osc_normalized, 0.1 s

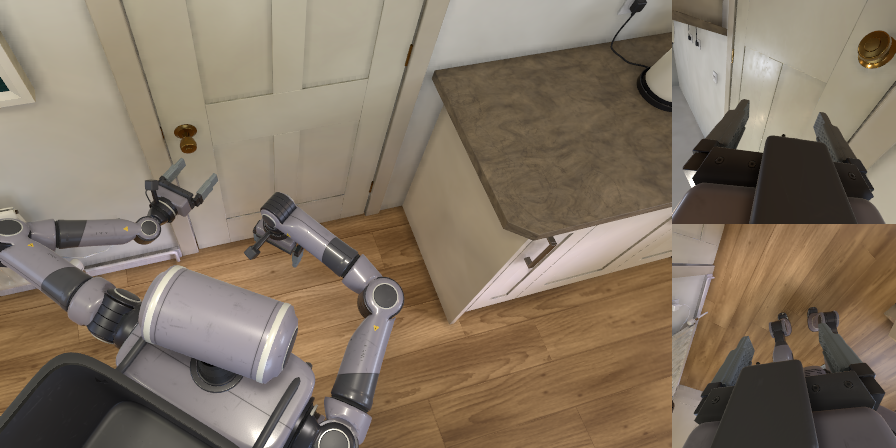R 396 79 943, 0 0 -100, 0 -100 0, 94. L 478 380 948, 100 0 -4, 0 99 -11, 94. Camera -87 -218 2166, 45 15 -88, 48 -87 9

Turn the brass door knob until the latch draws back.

[0.000, 0.000, 0.000, 0.000, 0.000, 0.000, -1.00, 0.037, 0.032, -0.048, -0.164, -0.051, 0.076, -1.00]
